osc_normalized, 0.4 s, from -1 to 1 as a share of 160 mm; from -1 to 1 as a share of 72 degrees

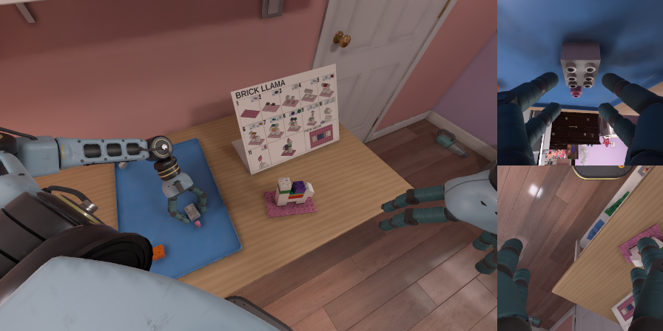R 361 -159 320, 0 0 -100, 0 100 0, 112, tips 19 -66 131, 19 66 131, -19 66 131, -19 -66 131. L 290 327 41, -24 -54 -81, 92 -40 0, 43, tips 18 29 131, 19 -30 131, -19 -29 131, -19 29 131. Base. Camera 119 37 644, 54 30 -79, 48 -88 0

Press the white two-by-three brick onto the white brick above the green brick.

[0.000, 0.000, 0.000, 0.000, 0.000, 0.000, -1.00, 0.000, 0.000, 0.000, 0.000, 0.000, 0.000, 0.000, 0.000, 0.000, 0.000, 0.000, 0.000, -0.001, 0.004, -0.011, 0.000, 0.000, 0.000, 0.61, 0.000, -0.042, 0.000, 0.000, 0.050, -0.004, 0.000, 0.042, 0.000, 0.000, -0.043, 0.000, 0.000, 0.000, 0.000]
